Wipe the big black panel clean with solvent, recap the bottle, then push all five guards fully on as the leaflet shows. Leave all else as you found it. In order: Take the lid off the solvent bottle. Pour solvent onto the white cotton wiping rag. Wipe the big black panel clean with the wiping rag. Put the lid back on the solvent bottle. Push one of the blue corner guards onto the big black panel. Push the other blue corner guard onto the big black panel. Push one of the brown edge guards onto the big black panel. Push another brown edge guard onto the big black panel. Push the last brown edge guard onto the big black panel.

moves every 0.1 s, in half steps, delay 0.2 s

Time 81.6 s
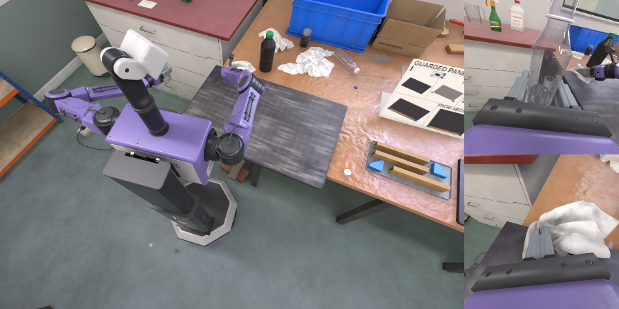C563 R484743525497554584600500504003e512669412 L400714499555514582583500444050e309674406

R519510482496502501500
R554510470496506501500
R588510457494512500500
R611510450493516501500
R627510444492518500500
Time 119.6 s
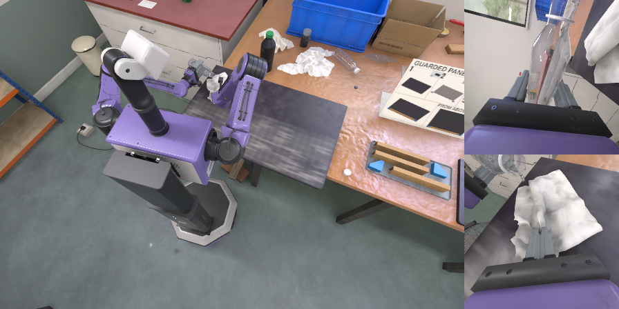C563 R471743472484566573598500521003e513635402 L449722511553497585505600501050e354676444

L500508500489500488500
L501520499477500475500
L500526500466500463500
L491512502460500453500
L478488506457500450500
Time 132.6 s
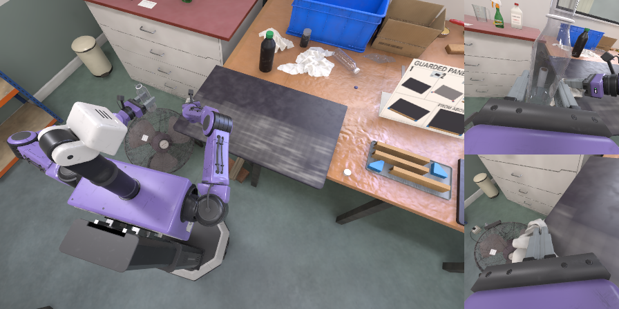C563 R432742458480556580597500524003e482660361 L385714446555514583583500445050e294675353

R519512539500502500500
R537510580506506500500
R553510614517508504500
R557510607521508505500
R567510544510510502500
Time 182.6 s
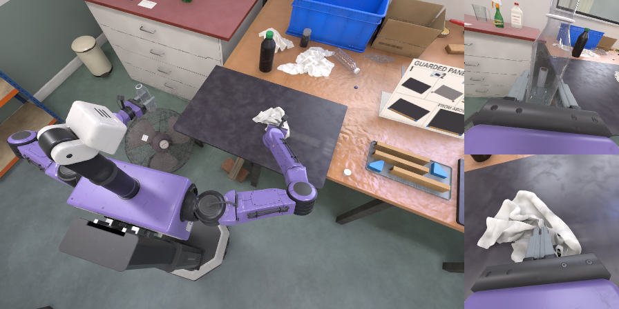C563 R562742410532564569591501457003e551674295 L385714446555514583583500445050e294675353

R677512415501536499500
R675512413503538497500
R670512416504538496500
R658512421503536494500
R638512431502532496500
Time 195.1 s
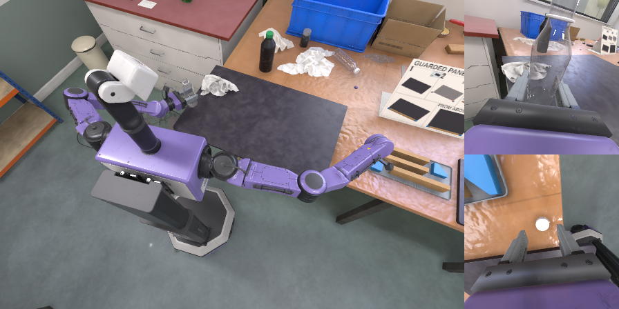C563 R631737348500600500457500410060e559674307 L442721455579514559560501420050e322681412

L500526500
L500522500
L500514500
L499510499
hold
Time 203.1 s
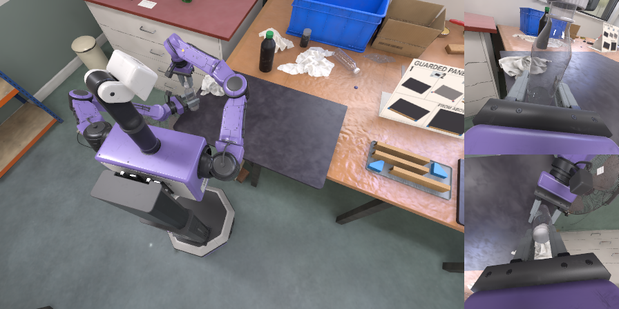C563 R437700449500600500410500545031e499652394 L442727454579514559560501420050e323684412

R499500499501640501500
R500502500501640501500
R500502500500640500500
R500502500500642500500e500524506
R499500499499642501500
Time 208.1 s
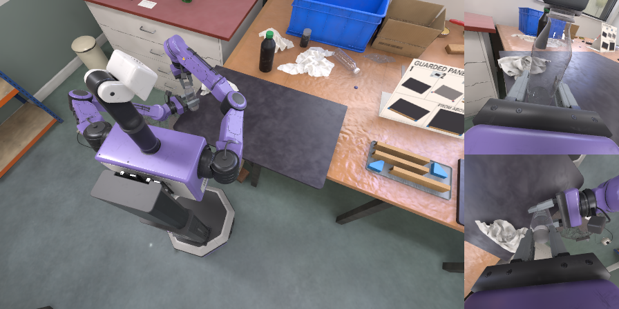C563 R437701450500600501410500457031e495677397 L442727454580514558559500419050e323683412

R500500497497522500500
R500500497497524500500
R500498497497524500500
R500498497497524500500
R499498499497520500500
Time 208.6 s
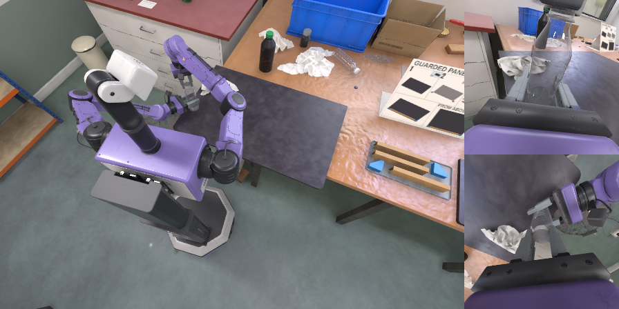C563 R437701450500600501405500469031e495677397 L442727454580514558558500419050e323683412

hold
R500498497497510500500
R500498497499510501500
R500498497499512501500
hold
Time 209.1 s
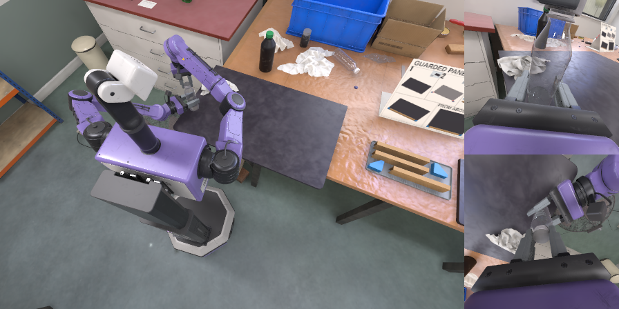C563 R437701450500600501402500479031e494678397 L442727454580514558558500419050e323683412

R500498497497510500500
R499498499497510500500
R499498499497512500500
R500500500500498500500 L500500500500500500500
hold
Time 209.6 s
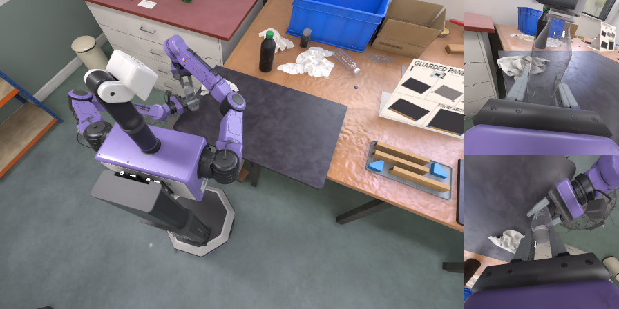C563 R437701450500600501401500485031e494678397 L442727454580514558558500419050e323683412

hold
hold
hold
R500500497500498500539
hold
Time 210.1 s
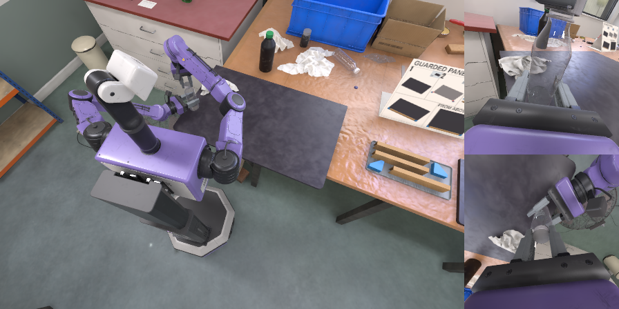C563 R437701450500600501401500484031e494678397 L442727454580514559559501420050e323683412

hold
hold
hold
hold
R500496500 L500500500500500500540
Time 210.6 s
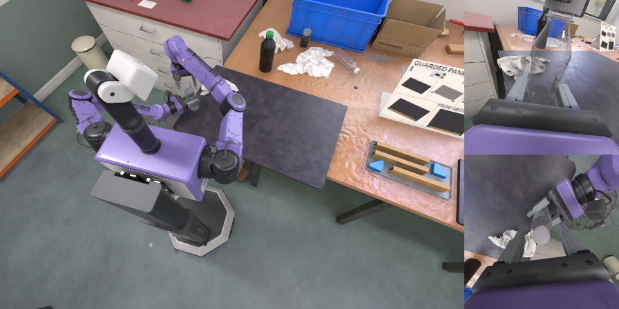C563 R437701449500600501401500483070e494678397 L442727454581514558558500419050e323683412

R500468500 L501500499500500500540
R501432501499498499500 L501500499500500500527
R517412504499482496500
R535418503498462491500 L497498497
R566446507497430484500e534414490 L477498483
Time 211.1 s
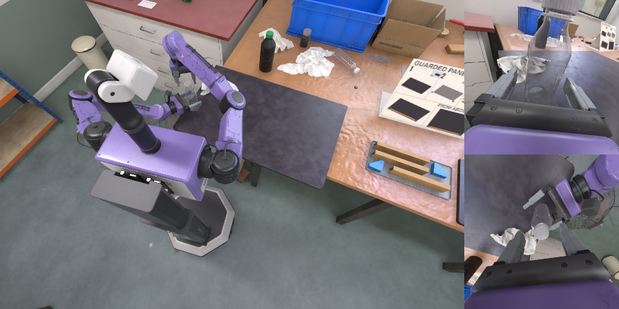C563 R437693450501600501402501481070e493671398 L443727454581514558558500419094e323683412

R593470510493404477500e553416481 L449498465
R613486511491384473500e569426475 L424500453
R619490503492378470500 L413500452
R620492486493376471500 L405500473497494503500
R622492470493378471500 L400504499491486508500
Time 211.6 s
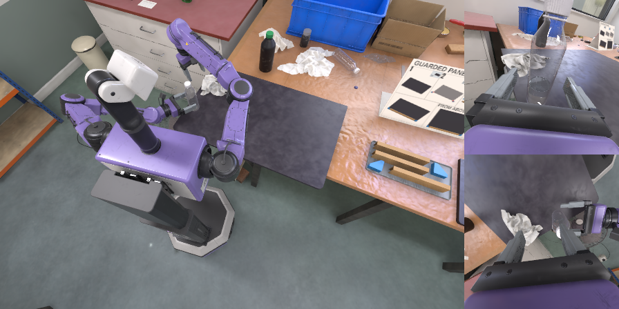C563 R456685452516599503437512423070e505655394 L432727447580515558558500419094e313682403

R624492449493380471500 L394504532485478513500
R624492431493382471500 L388506553481474515500
R622492411493384471500 L383506568479470516500
R621494398491386473500 L381506571479470516500
R613494395491394473500 L381506571479468516500
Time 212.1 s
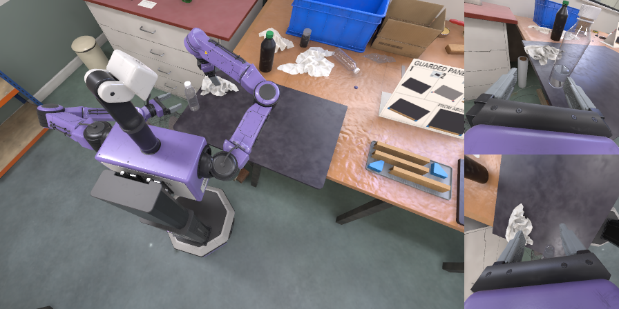C563 R482684441527594520523513404070e531649379 L409728453570527566569498428094e302676385

R602494402493404477500 L381506571481468517500
R579494423494426481500 L382506569478468517500
R555496447496448487500 L382506569478470517500
R530498473498472491500 L392506563479472516500
R512500489 L404506555482476513500
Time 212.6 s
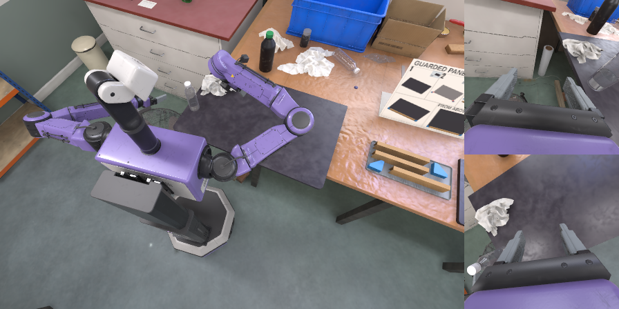C563 R502682422524591534579502438070e552651353 L384729468549545575584498446094e299673375

L429506540487482512500
L451504526491486508500
L474502513
L488500505
hold
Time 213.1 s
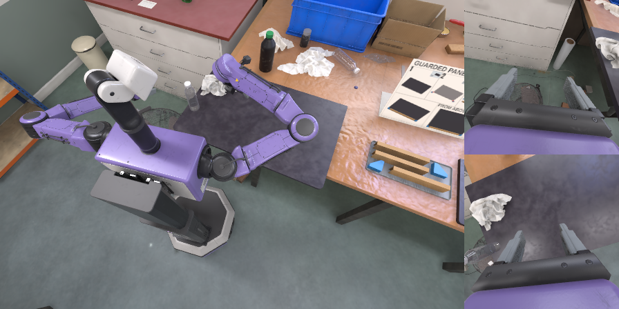C563 R503682421524591534582500443070e554652350 L369730476535556575591500458094e298672374

hold
hold
hold
hold
hold
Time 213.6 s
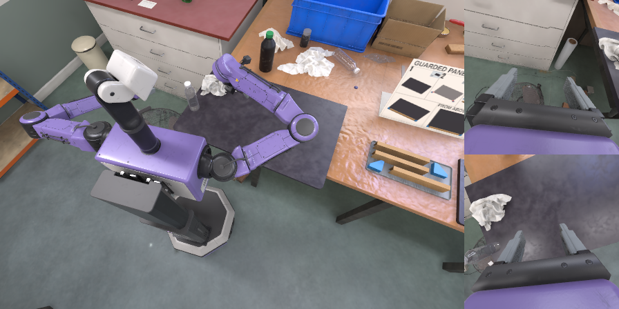C563 R503682421524591534582500443070e553652350 L368730477535556576591500458094e298672374

hold
B500500501
B500500506
B500500514
B500500523
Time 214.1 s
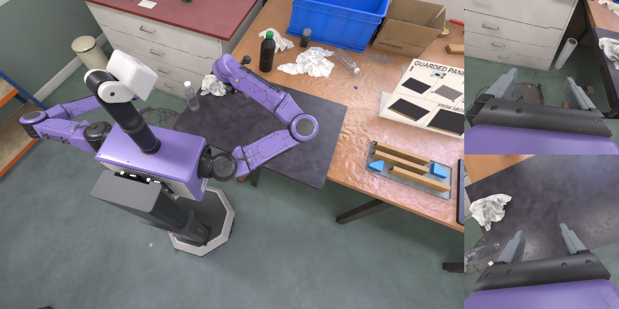C563 R503682421524591534582500443070e553652351 L368730476534556576591500458094e298672374

L496500498 B500500532
B500500540
B500500549
R497500500 B500500556
B500500563
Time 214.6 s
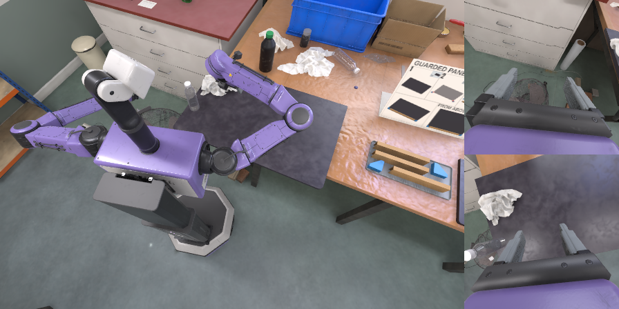C563 R492682429520591537588500453070e549652365 L351730469525556579595500469094e293672358

B500500568
R498500501500498500500 L497500499 B500500574
B500500579
B500500583
B500500586
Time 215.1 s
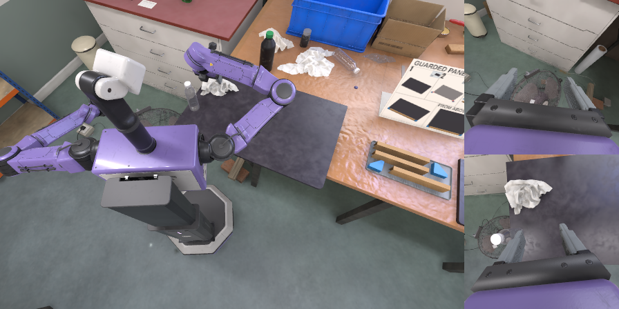C563 R464683443510591541597500476070e536652394 L318730447506556583600500493094e289672326

L499500498 B500500589
L499498498500498500500 B500500591
B500500592
B500500591
B500500590
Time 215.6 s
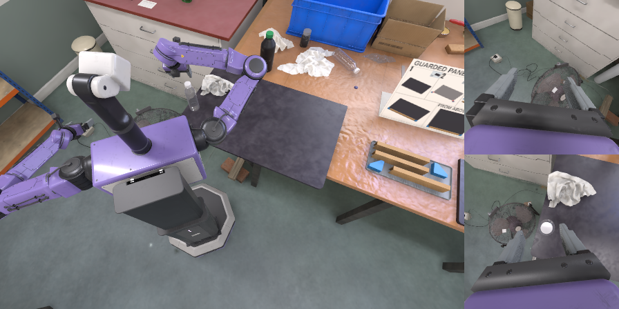C563 R427683449498591542600500506070e510652425 L286730409480556581597500524094e295672285

R500498500 B500500588
B500500586
B500500583
B500500578
L502500500 B500500573
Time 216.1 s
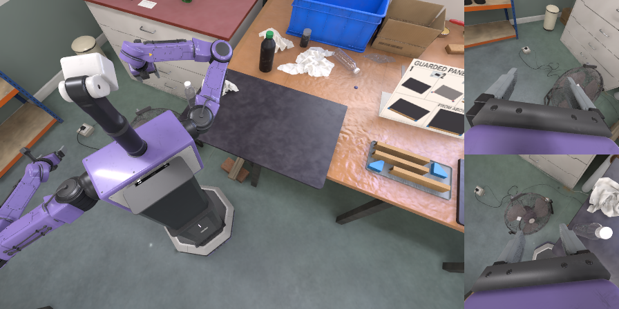C563 R393682445486591540594500533070e482652443 L268730368459556572587500549094e308672255

B500500567
R502500501 L501500503 B500500560
B500500553
B500500545
R502500501 B500500538
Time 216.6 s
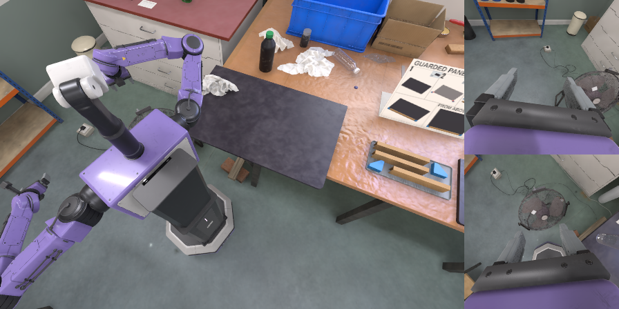C563 R363682433477591535583500556070e447652454 L262730328442556560572500570094e332672226

L501500503 B500500529
R503500502 B500500521
R503500502500502500500 L501500503500502500500 B500500512
L501500503 B499500504
B494500500
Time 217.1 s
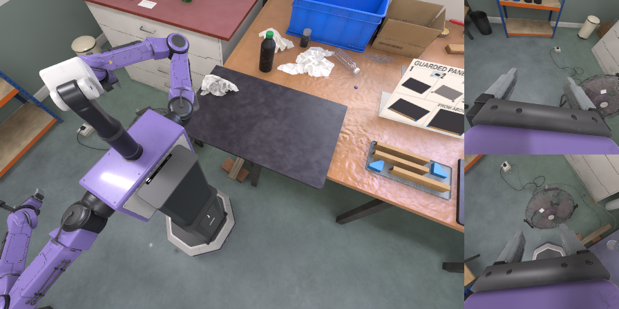C563 R353682427474591533577500563070e435652456 L262730313437556554565500576094e342672217

B487500499
B479500500
B472500500
B464500500
B457500500
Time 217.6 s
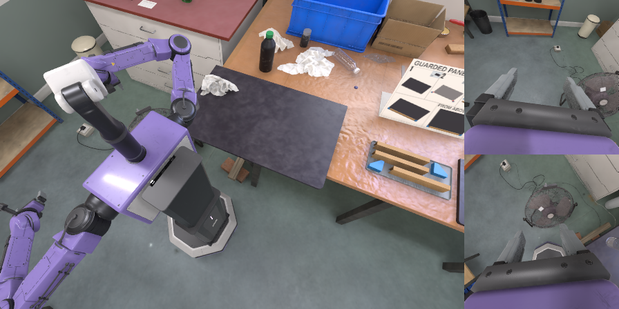C563 R360683424474591533578500563070e441652452 L269730309437556554565500576094e348672213

B451500500
B445500500
B439500500
B434500500
B431500501
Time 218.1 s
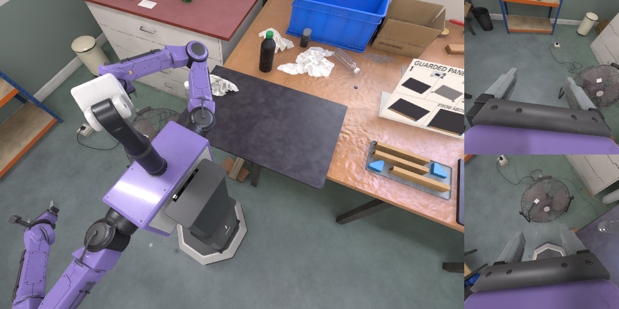C563 R381683411474591533578500563070e462652439 L290730296437556554565500576094e369672200

B427500501
B424500501
B422500500
B421500500
B421500500
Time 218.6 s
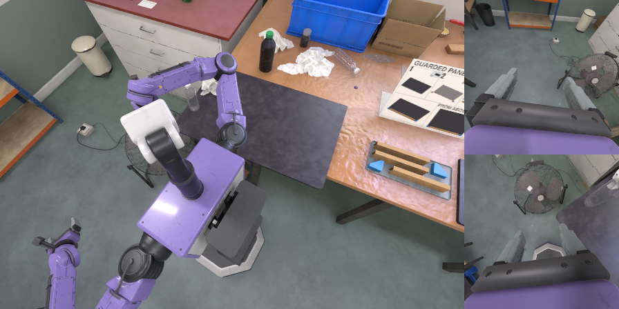C563 R412682391474591533578500563070e493652420 L321730277437556554565500576094e401672181

B421500500
B422500500
B424500501
B427500501
B430500501
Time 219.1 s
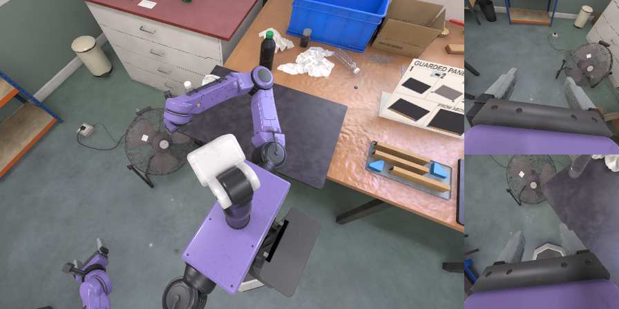C563 R445682371474591533578500563070e526652400 L355730257437556554565500576094e434672161

B434500500
B439500500
B444500500
B450500500
B456500500
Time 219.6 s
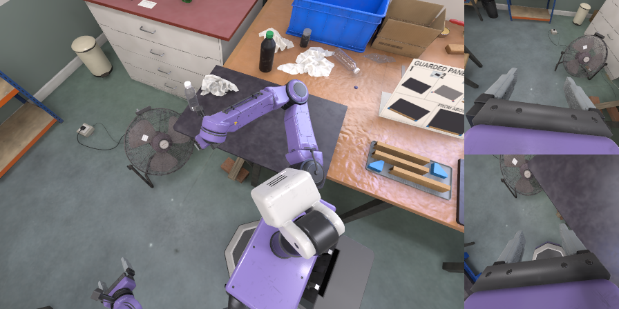C563 R473682354474591533578500563070e554652384 L382730240437555554565500576094e462672145

B463500500
B470500500
B478500500
B486500500
hold
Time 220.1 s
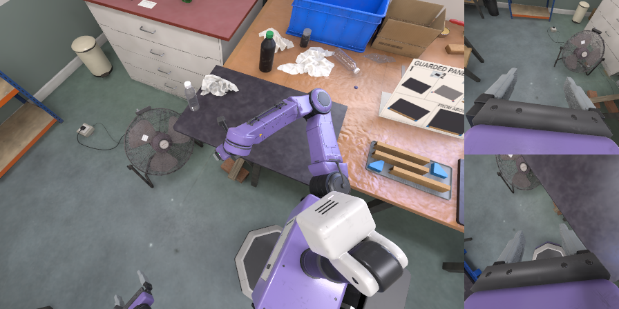C563 R488682345473591533578500563070e569652375 L397730231437555554565500576094e477672136

B497500495
B497500484
B494500469
R506498501 L503496502 B491500456
B488501444
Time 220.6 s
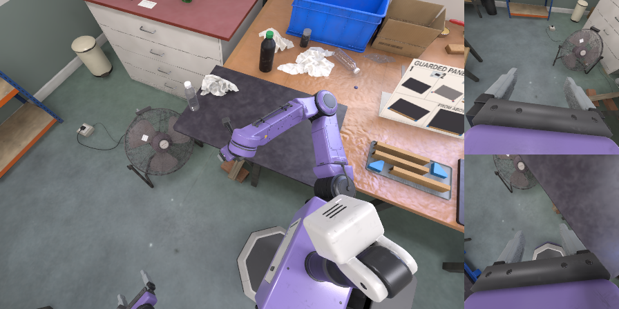C563 R493683347475591534580499560070e576652373 L399730235439556556568500573094e475672137

L503498504 B486501434
R502500501 B485501426
R502500501 L501500503 B483501422
B482501418
B482501416
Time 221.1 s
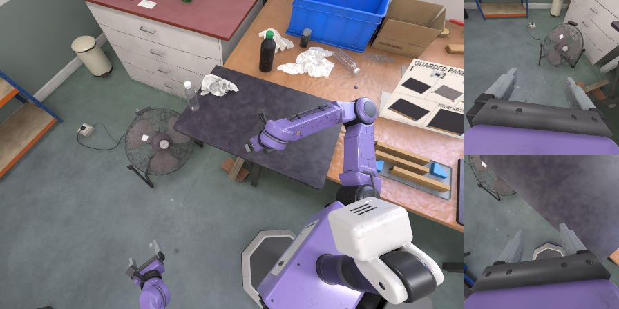C563 R525683355483591538591500541070e611652361 L407730268453556569583500556094e459672155

B483501416
B483501420
B484501426
B486501435
B489501445
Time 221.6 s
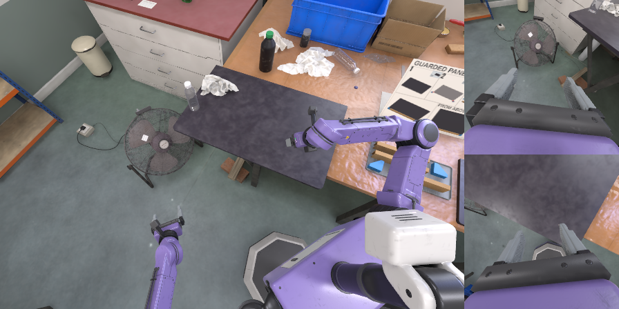C563 R564683355494591542599500514070e649652337 L427730304474556579595500531094e445672181

R498500500 B491501457
L496502500 B493500469
R496500500 L496502498 B496500483
hold
R496500501 L498500496
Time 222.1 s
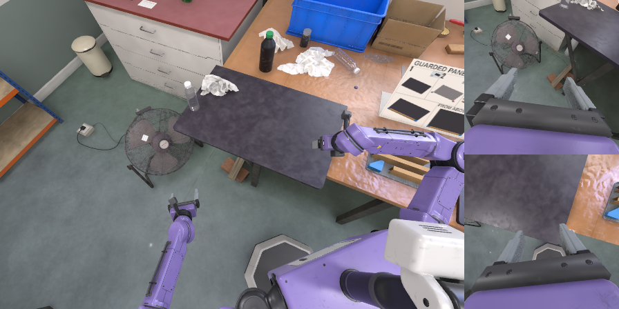C563 R584682351500591542600500500070e665652321 L440730320485556582598500518094e441672195

hold
hold
hold
hold
hold
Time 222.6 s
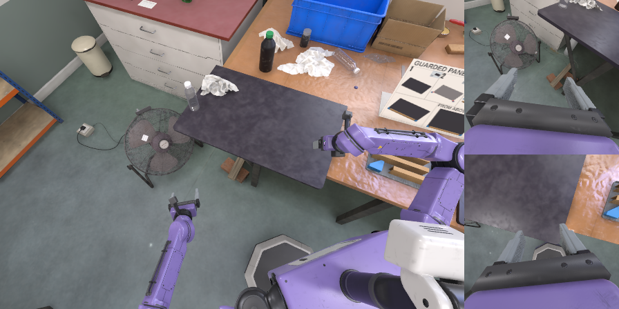C563 R583682351500591542600500500070e664652322 L440730319485556582598500518094e442672195

hold
R552516499500508512500
R605532501499516524500
R650544503499524536500
R662546505499526538500
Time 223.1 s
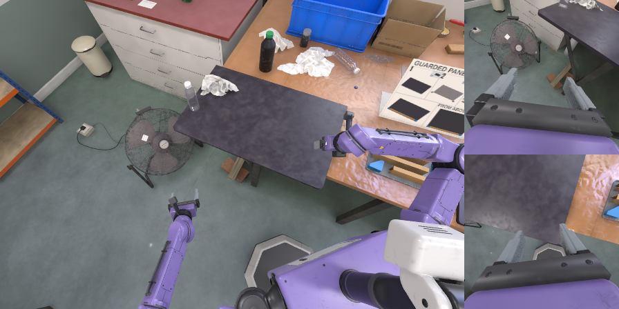C563 R589685351497591542600505496070e672656317 L439730319485556582598500518094e442672195

R663546509497526539500
R659546512497526537500
R658544504497526537500
R659546496499528536500
R660546490499528536500
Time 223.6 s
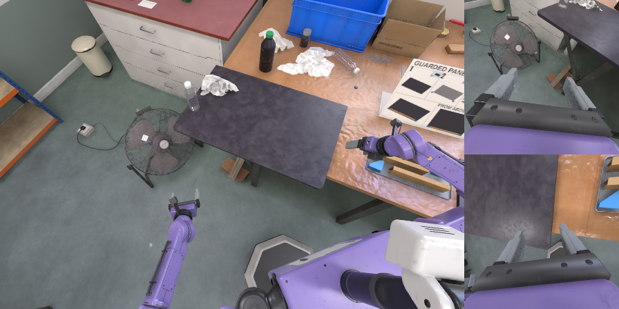C563 R623694353479588543592532478070e696674279 L440730319485556582598500518094e442672195

R660546490498528534503e487554352
R658546494493528527500e483532387
R661548495486532518503
R665550497476536505500
R671552496469538496504
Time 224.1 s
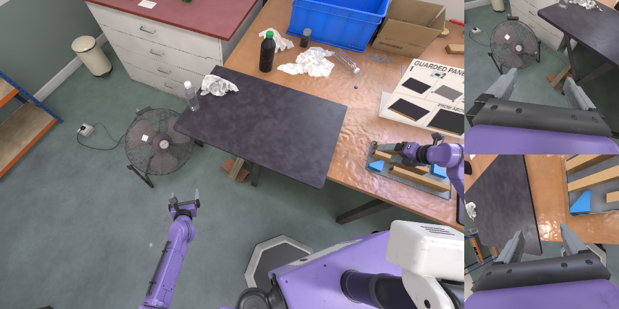C563 R658704351469583546576551459076e695684249 L440730319485556582598500518094e442672195

R673552496462540489500
R671552494462540487505
R669550494460540485500
R668550492462540487504
R670550492462540485500
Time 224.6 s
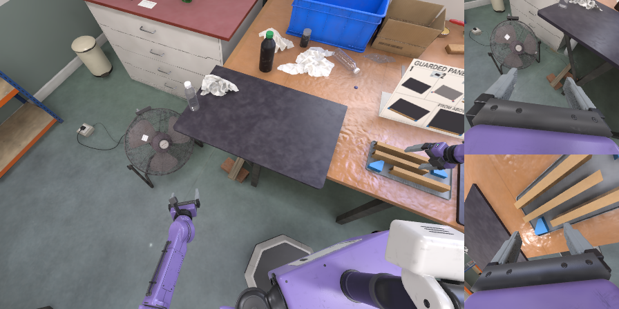C563 R694715350483594530561534429085e696678251 L440730319485556582598500518094e442672195

R668548492462540487503e510460577
R655544494464536486500
R632538495468532488500
R596528498476524489500
R564518498485516492500
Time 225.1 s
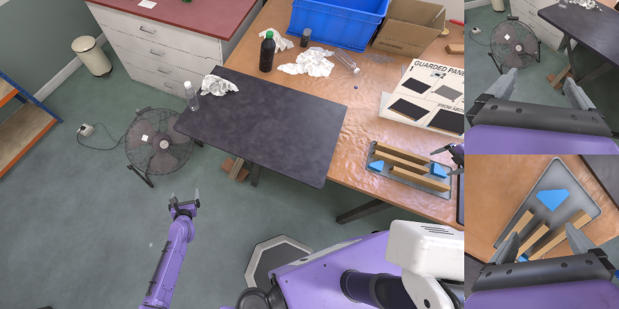C563 R728725348496600507540508409092e698671267 L440730319485556582598500518094e442672195

R534508500491508495500
hold
hold
hold
hold
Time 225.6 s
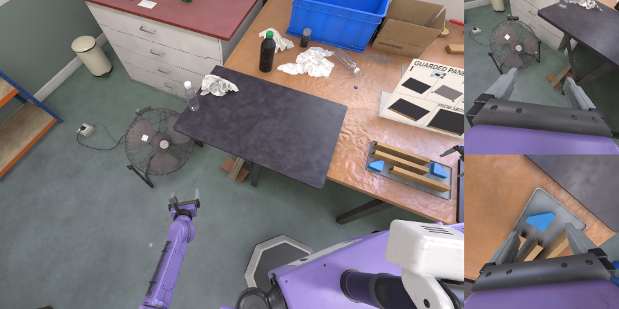C563 R737728347499600500534500406092e697670274 L440730319485556582598500518094e442672195

hold
hold
hold
hold
R496522501
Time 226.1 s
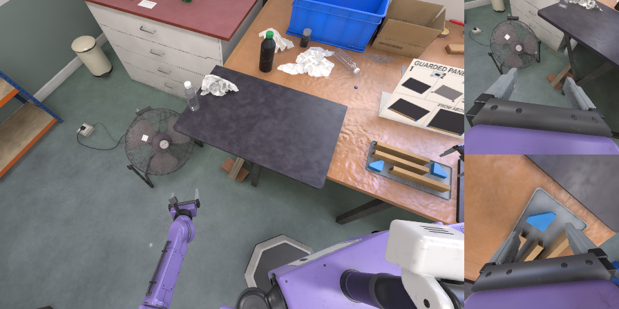C563 R737728347500600500534500406092e697670274 L440730319485556582598500518094e442672195

R494542499
R496558499
R498558500
R500554500
R500548500
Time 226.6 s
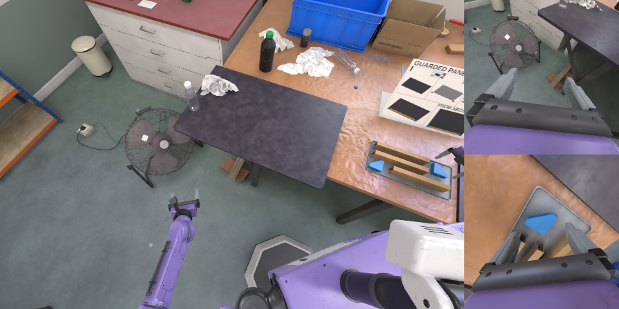C563 R736736347499600499534500406092e697672274 L440730319485556582598500518094e442672195

R500540500
R500532500502500498500
R500524500
R498516500
R500508500
